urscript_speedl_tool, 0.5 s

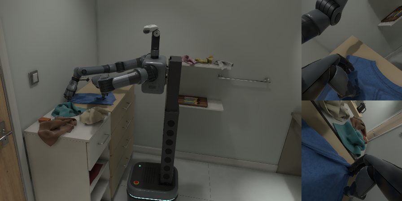R -621 748 1816, -29 95 14, -16 9 -98, 47, tips 17 15 123, 26 78 125, 6 78 124, -15 79 121. L -351 744 1856, 1 99 13, -13 13 -98, 47, tips 17 -15 124, 26 -78 125, 6 -79 125, -15 -78 121. Base. Camera 1735, 2 38 92, 100 -5 0

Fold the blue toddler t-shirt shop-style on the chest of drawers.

speedl(in_tool([0.002, -0.007, 0.003, 0.05, 0.03, -0.02]), a=5) # right
rq_move(130) # right
set_thumb([0.000, 0.000, 0.000]) # right
set_index([0.000, 0.000, 0.000]) # right
set_middle([0.000, 0.000, 0.000]) # right
set_ring([0.000, 0.000, 0.000]) # right
speedl(in_tool([-0.002, -0.012, 0.009, 0.07, 0.00, 0.02]), a=5) # left
rq_move(129) # left
set_thumb([0.000, 0.000, 0.000]) # left
set_index([0.000, 0.000, 0.000]) # left
set_middle([0.000, 0.000, 0.000]) # left
set_ring([0.000, 0.000, 0.000]) # left
set_base([0.000, 0.000, 0.000])
